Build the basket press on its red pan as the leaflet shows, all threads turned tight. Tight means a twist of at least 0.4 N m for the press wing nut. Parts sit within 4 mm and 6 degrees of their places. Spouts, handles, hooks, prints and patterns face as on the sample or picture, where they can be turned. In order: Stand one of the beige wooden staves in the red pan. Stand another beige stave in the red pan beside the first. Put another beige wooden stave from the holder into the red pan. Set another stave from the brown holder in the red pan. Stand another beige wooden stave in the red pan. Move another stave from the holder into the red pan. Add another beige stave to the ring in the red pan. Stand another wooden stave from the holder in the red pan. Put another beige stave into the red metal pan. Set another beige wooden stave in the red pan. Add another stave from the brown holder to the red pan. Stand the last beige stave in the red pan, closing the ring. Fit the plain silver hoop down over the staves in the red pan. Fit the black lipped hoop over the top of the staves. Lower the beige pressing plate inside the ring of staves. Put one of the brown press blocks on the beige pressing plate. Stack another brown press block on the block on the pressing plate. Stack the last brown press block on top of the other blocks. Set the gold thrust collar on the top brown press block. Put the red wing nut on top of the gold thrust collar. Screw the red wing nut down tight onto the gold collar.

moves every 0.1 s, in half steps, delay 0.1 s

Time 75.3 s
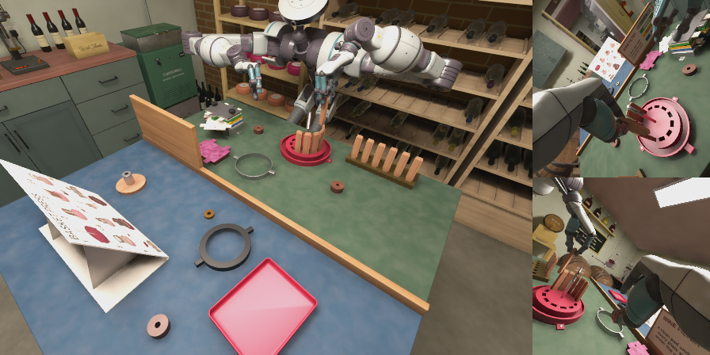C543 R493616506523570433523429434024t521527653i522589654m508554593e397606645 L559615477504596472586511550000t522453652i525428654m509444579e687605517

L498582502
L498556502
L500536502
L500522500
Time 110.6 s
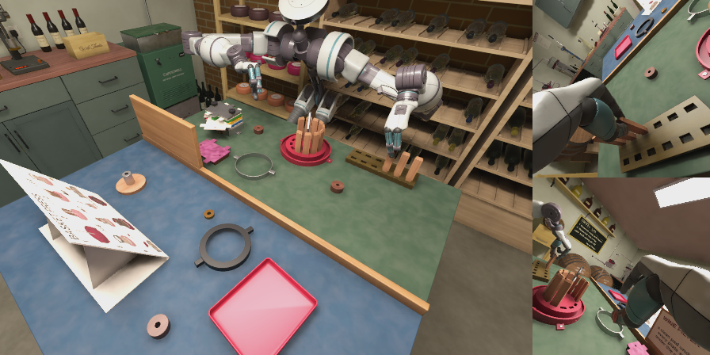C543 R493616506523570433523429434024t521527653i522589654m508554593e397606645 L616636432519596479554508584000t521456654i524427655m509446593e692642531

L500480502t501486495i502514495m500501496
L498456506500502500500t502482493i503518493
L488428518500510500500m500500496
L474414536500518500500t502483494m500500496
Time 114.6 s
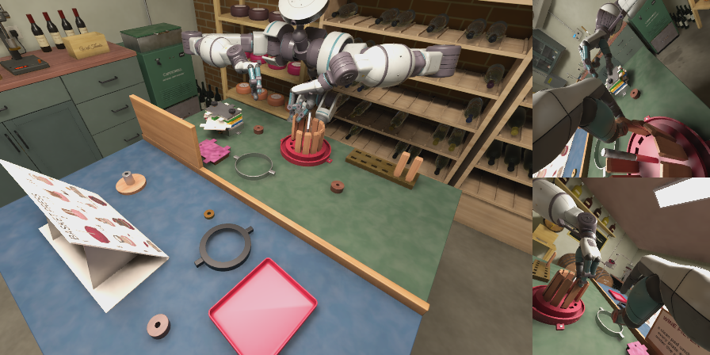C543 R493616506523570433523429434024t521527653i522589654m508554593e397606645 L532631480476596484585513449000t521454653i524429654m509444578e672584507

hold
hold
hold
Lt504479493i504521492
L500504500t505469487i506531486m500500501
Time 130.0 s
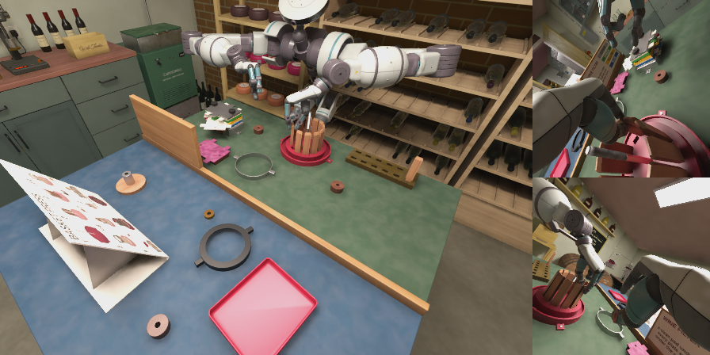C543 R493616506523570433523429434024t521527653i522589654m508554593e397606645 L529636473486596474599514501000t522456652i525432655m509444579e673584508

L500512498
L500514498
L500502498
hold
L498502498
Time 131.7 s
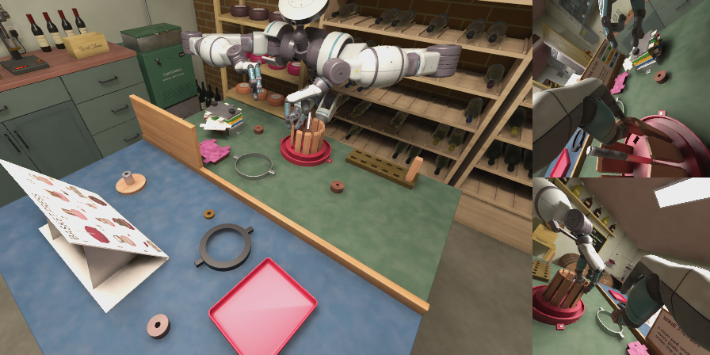C543 R493616506523570433523429434024t521527653i522589654m508554593e397606645 L529633473486596474599514501003t522459653i525428655m509444579e673582508

L506400498500498500500t500504501i499494500m500501506
L526392484500492500500t499500501i499499500m500502509
L554406472500484498500m500501507
L586448454502476498500m499499504
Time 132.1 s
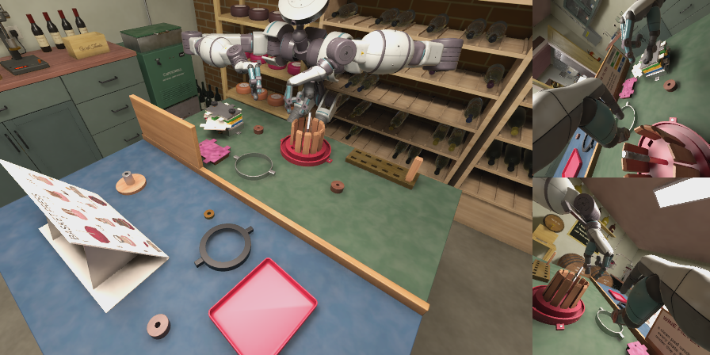C543 R493616506524570433523429434024t521527653i522589654m508554593e397606645 L532614471487596473599514504010t522464654i523421655m509446587e675579511

L606490444502470498500t500499500m499500503
L614518438502468498500m500500502
L614524438500468496500m500500502
L612526440500468496500m500500502
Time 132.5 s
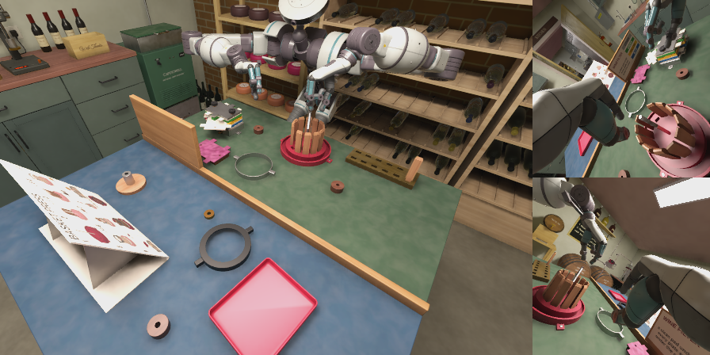C543 R493616506523570433523429434024t521527653i522589654m508554593e397606645 L554611460493596473596513524009t521463654i523422655m508445591e685598516

L612526440500466496500
L614526440500466496500
L616526440500466496500e514582522
L614526440500468494500
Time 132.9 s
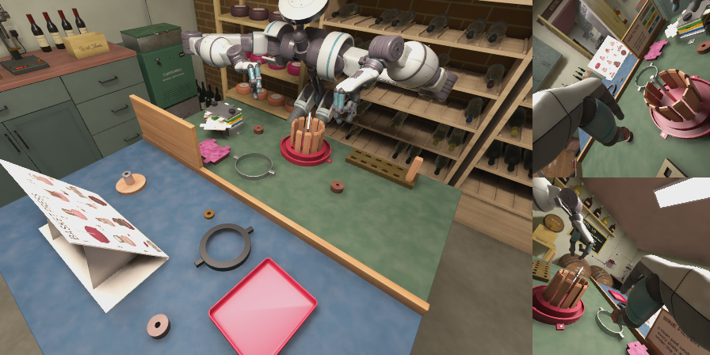C543 R493616506523570433523429434024t521527653i522589654m508554593e397606645 L577616448501596472588512545009t521463654i523422655m508446593e690619521

L614526440502468494500
L614524438500466496500
L614526438500466496500
L614526438500466496500
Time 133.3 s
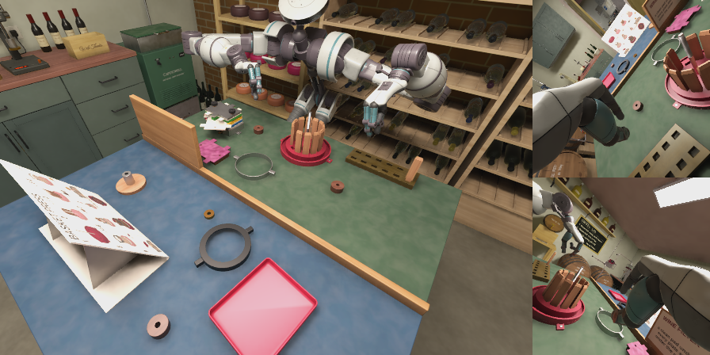C543 R493616506523570433523429434024t521527653i522589654m508554593e397606645 L601621435508596475576510564009t521463654i523422655m508446593e691632525

L614524440502468496500
L606522442502470496500
L596522448500472494500
L574518460498478496500
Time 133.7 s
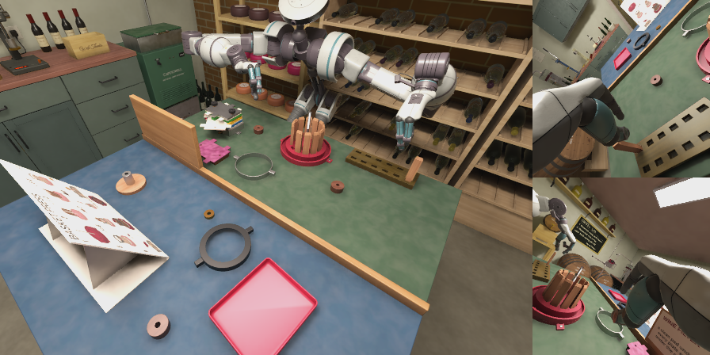C543 R493616506523570433523429434024t521527653i522589654m508554593e397606645 L624625423515597479561508579009t521463654i523422655m508446593e691637527

L550512474498486496500
L526506486500492496500
hold
hold
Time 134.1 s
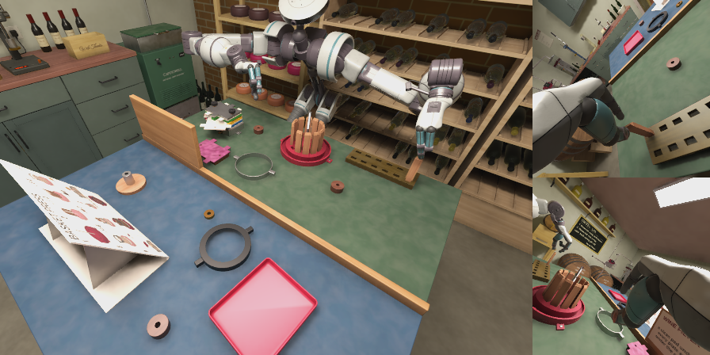C543 R493616506523570433523429434024t521527653i522589654m508554593e397606645 L633627419518596481553507584009t521463654i523422655m508446593e692638527

hold
L498518500498500500500
L496536500t500497500i500502500
L498548498498500500500t500494500i501506500e506524518
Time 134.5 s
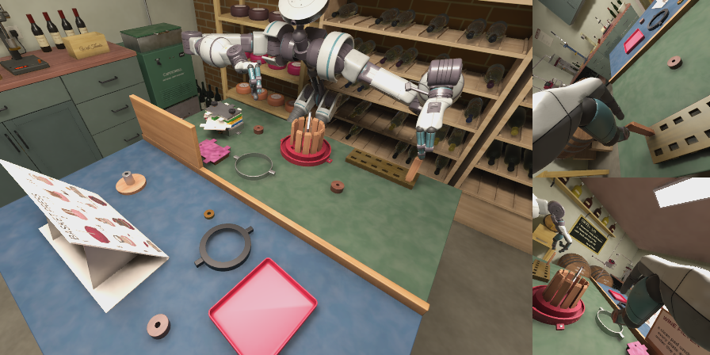C543 R493616506523570433523429434024t521527653i522589654m508554593e397606645 L633630419519596480553507584009t521463654i523422655m508446593e692640529

L500540498t500494500e504518514
L500526500t500494500i501506500
Lt500494500i501506500
Lt500497499i500503499
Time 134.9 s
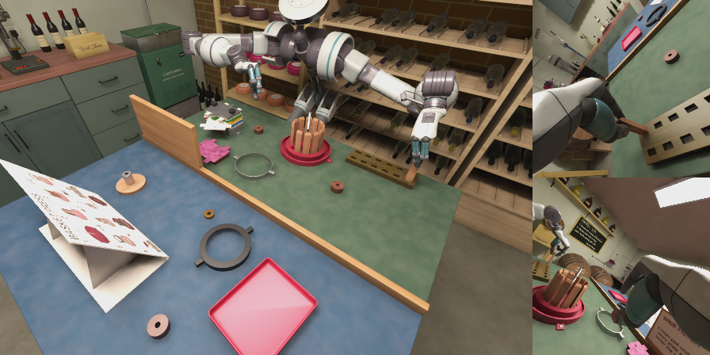C543 R493616506523570433523429434024t521527653i522589654m508554593e397606645 L632636418519596479553508584000t521456654i524427655m508446593e692643531

L500502500t501490496i501510496m500500497
L500500500t502483493i503516493m500501496
L494480504500502500500t502481493i503518493
L484460508m500500496
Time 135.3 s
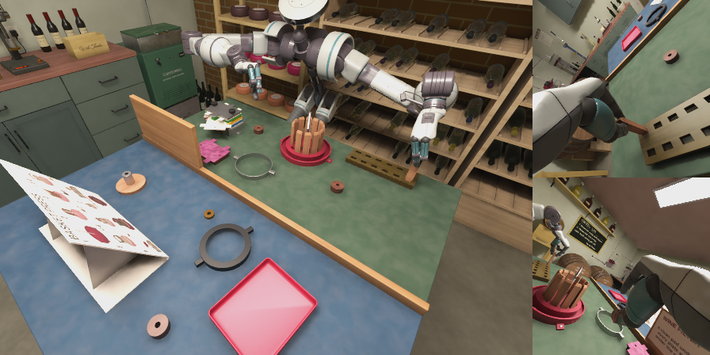C543 R493616506523570433523429434024t521527653i522589654m508554593e397606645 L632636418519596479553508584000t521455653i524429655m508446591e692643531

L454444520500506500500m500500496
L426442534500510500500m500500496
L406440544500514500500m500500496
L400442546500516500500
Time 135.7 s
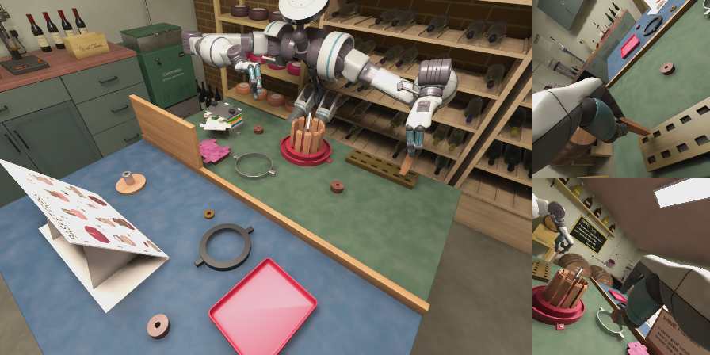C543 R493616506523570433523429434024t521527653i522589654m508554593e397606645 L621625423518596478558508581000t521455653i524429655m508446585e691633526

L398440548500516500500m500500496
L396442548500516500500
L392444550502516502500m500500497
L392448550502516502500m500499497
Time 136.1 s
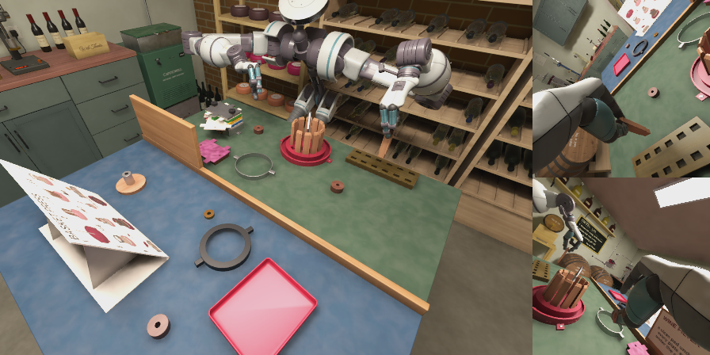C543 R493616506523570433523429434024t521527653i522589654m508554593e397606645 L600613433516596476566508574000t521455653i524429655m508446581e690616520

L390454550500516502500
L388460550500516502500
L386468552500518502500
L384472554502518502500e466404482
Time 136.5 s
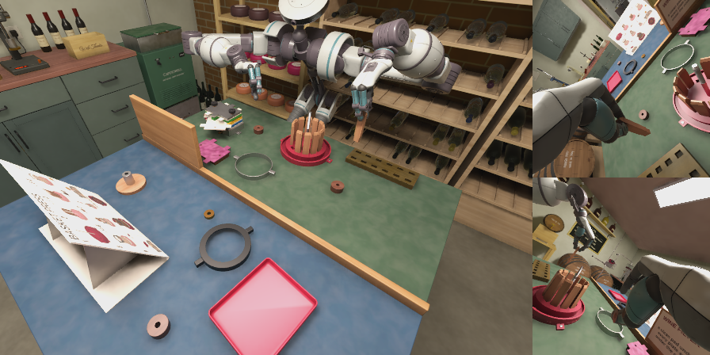C543 R493616506523570433523429434024t521527653i522589654m508554593e397606645 L577604444513596475574507567000t521455653i524429655m508445579e685595516

L382480554502518502500e456406480
L382484552500518502500e450410480
L382488552500518502500
L384490552500518502500
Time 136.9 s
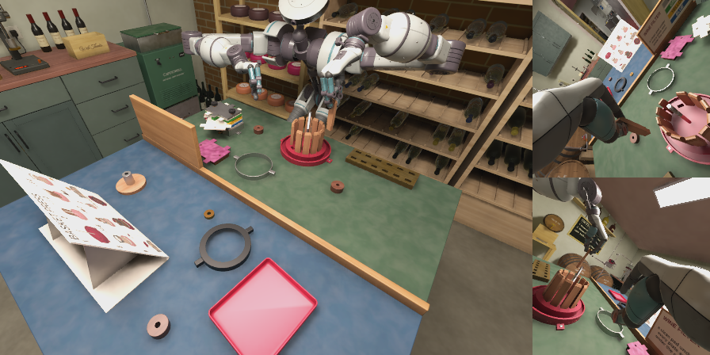C543 R493616506523570433523429434024t521527653i522589654m508554593e397606645 L553600455511596473582507557000t521455653i524429655m508445579e675575512

L390494550500516502500
L402500544500516502500
L434516528
L466528512502506504500
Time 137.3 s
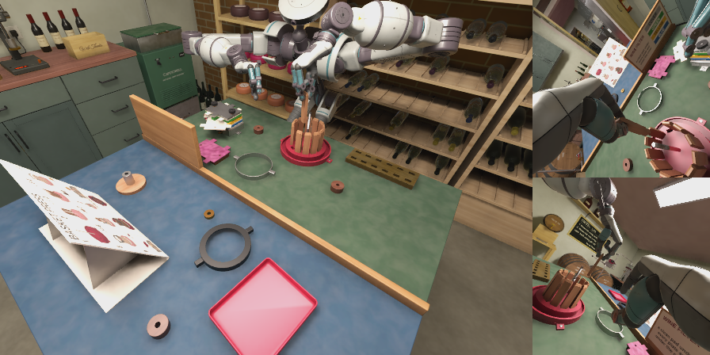C543 R493616506523570433523429434024t521527653i522589654m508554593e397605645 L532600465508596472588506548000t521455653i524429655m508445579e663561509

L490524502
hold
hold
hold
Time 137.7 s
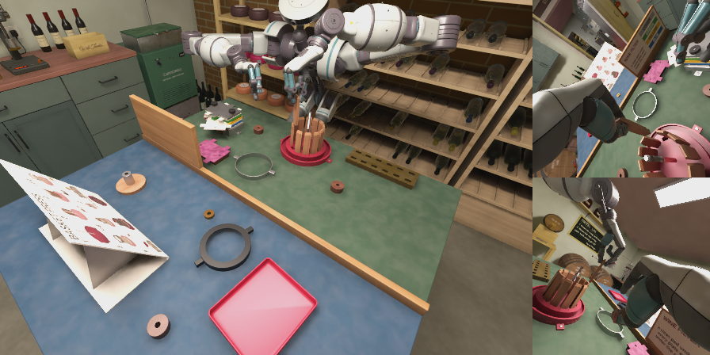C543 R493616506523570433523429434024t521527653i522589654m508554593e397606645 L529604465506596473588507547000t521455653i524429655m508445579e663562509

hold
hold
L504524498500496504500e508520496
L504550498500494506500e514534492
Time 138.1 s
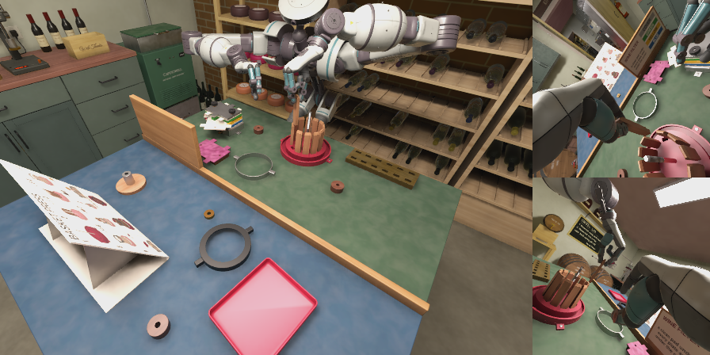C543 R493616506523570433523429434024t521527653i522589654m508554593e397606645 L529604465506596473588508547000t521455653i524429655m508445579e663563509

L504578498
L502588498500498502500
L500590498
L500580500t503482494m500499500
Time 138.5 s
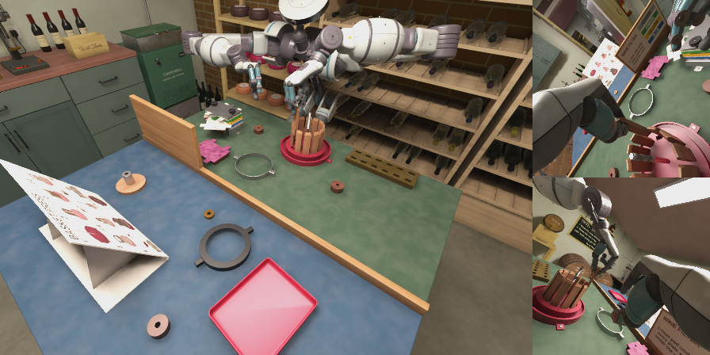C543 R493616506523570433523429434024t521527653i522589654m508554593e397606645 L530620465504596474586510549000t521455653i524429655m508445579e665570506

L500558500
L500538502
L500522500
L500518500
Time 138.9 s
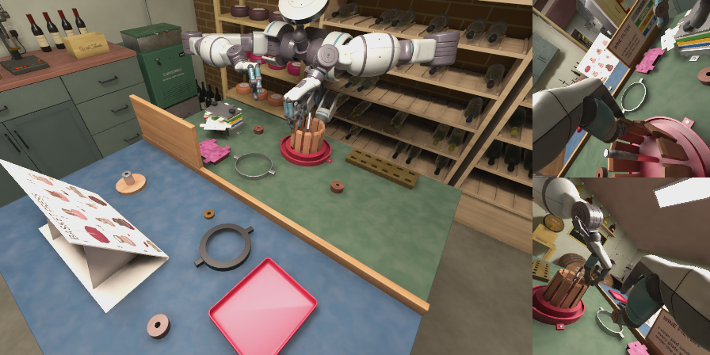C543 R493616506523570433523429434024t521527653i522589654m508554593e397606645 L530631465504596473586510549000t521455653i524429655m509444579e665573505

L500512500
hold
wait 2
L500502500t505473490i505526489
L500506500t505467486i506532485
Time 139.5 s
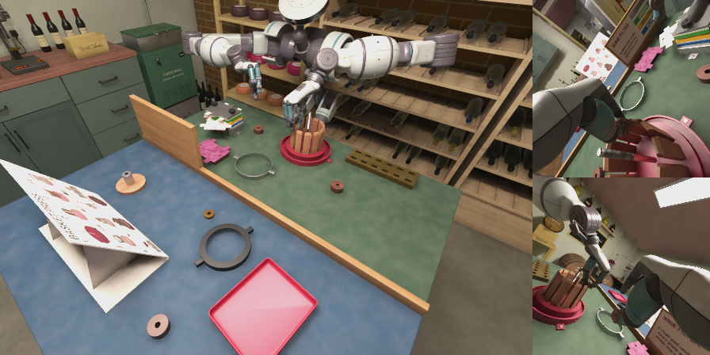C543 R493616506523570433523429434024t521527653i522589654m508554593e397606645 L530633465504596473586510549000t521455653i524429655m509444579e665573505

L500512498t506467485i507533484
L500514498t506467485
L500514500
L500512500
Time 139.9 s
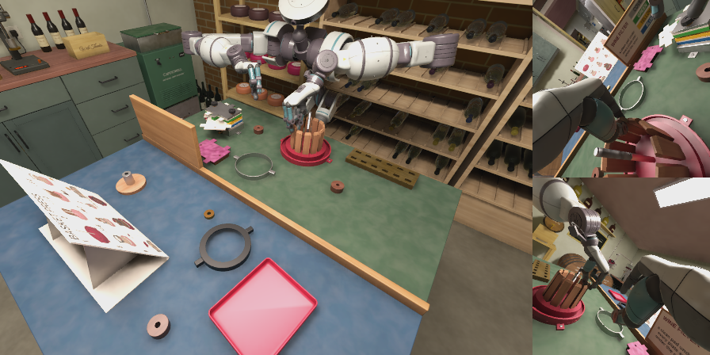C543 R493616506523570433523429434024t521527653i522589654m508554593e397606645 L530635465504596473586510549000t521454653i524429655m509444579e665574505

L500512500
L500512500
L500512500
L500510500
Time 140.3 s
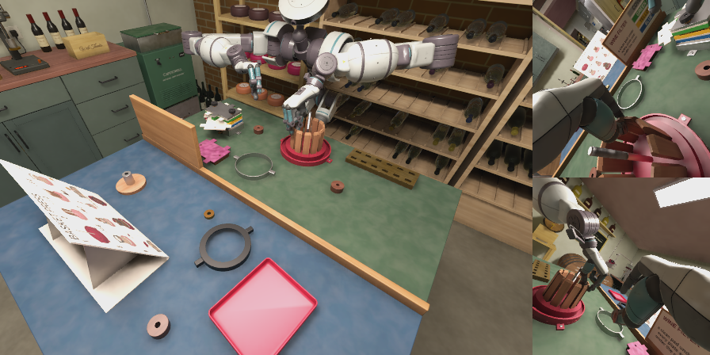C543 R493616506523570433523429434024t521527653i522589654m508554593e397606645 L530637465504596473586510549000t521453653i524429655m509444579e665575505

hold
L500512498
L502514498
L500502498500500500500
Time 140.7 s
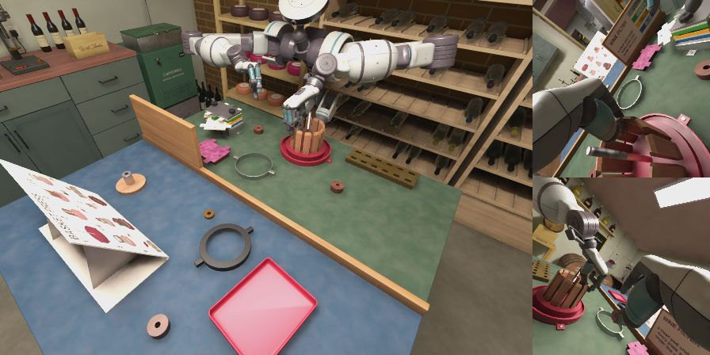C543 R493616506523570433523429434024t521527653i522589654m508554593e397606645 L530637465504596473586510549000t521453652i524429655m509444579e665575505

hold
hold
hold
hold
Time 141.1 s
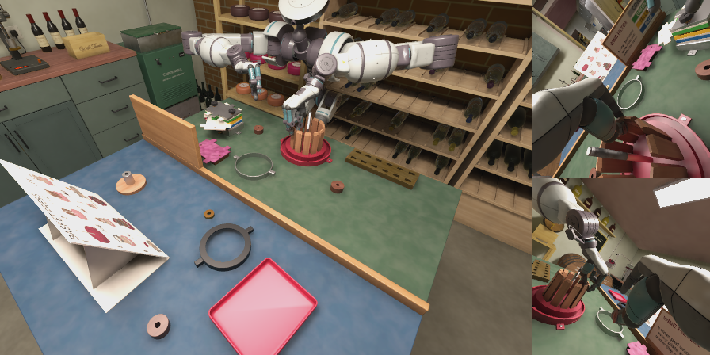C543 R493616506523570433523429434024t521527653i522589654m508554593e397606645 L530637465504596473586510549000t521453653i524429655m509444579e665575505

hold
R494510484508508498500t500503500 L502500500t505472489i506529487
R488520464516516496500t500506500i500497501 Lt502488496i502513496
R480532440526526492500t500505500 L500500498t500501500i500499500
R472544422534534488500i500496500e520468420
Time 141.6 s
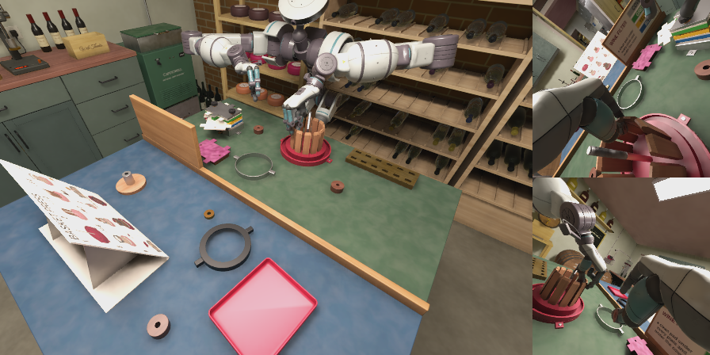C543 R491619501520574436516433427020t521531653i522588655m508554593e398603638 L530637465504596473586510549000t521454653i524428655m509444579e665575505

R466552410538540486500t500504499i500496499e530466402
R464554402540544484500t500501500i500497500e538470392 L500498500t500500499i500500499
R462558398542544480500e544476390 L500482500t501501500i500498500
R460556398542546478500t500499500e550482390 L500462498502500500500i500499500
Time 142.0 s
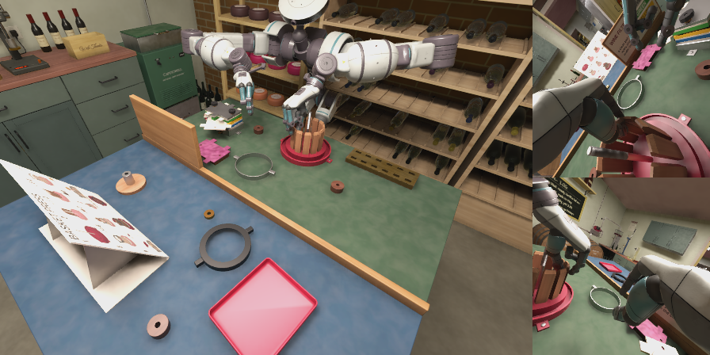C543 R485629486515586452491453412015t521534653i523584655m508554593e403599623 L530637465504596473586510549000t521456653i524427655m509444579e665574505

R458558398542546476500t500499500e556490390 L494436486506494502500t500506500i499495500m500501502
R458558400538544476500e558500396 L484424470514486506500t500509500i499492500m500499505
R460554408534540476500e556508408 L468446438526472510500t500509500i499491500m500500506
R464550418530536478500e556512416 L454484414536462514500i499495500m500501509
